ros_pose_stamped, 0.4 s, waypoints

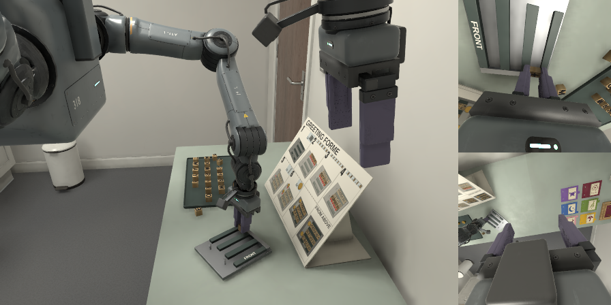R 512 -358 532, 15 -1 -99, -1 -100 1, 94. L 419 98 42, -5 8 -100, -53 84 10, 21. Base. Camera 348 -714 697, 4 89 -45, 100 -6 -2
right_pose: {position: {x: 0.5120, y: -0.3580, z: 0.5324}, orientation: {x: 0.997, y: -0.004, z: 0.073, w: 0.006}}
right_gripper: {position: 0.0940}
left_pose: {position: {x: 0.4186, y: 0.0976, z: 0.0415}, orientation: {x: 0.275, y: -0.960, z: -0.047, w: 0.012}}
left_gripper: {position: 0.0210}
base: {forward: 0.0000, left: 0.0000, turn_left: 0.000}

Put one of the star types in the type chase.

right_pose: {position: {x: 0.5123, y: -0.3588, z: 0.5326}, orientation: {x: 0.997, y: -0.004, z: 0.073, w: 0.006}}
left_pose: {position: {x: 0.4188, y: 0.1007, z: 0.0357}, orientation: {x: 0.276, y: -0.961, z: -0.001, w: 0.002}}
left_gripper: {position: 0.0113}
base: {forward: 0.0000, left: -0.0002, turn_left: 0.000}
